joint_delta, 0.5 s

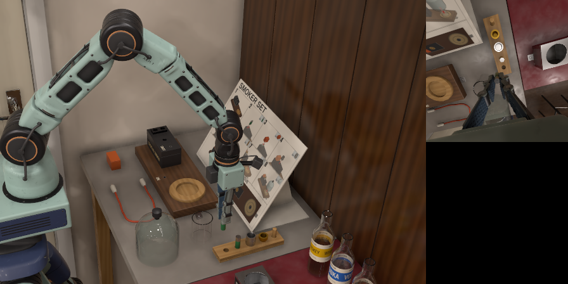R joints 19 37 1 104 -2 39 -17, 497 -154 123, 0 -1 -100, 1 -100 1, 13. Torso joints 409. Base. Camera -76 -1353 1261, 34 76 -56, 92 -38 3

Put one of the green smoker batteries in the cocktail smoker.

R365428506538499536641496 B500500500
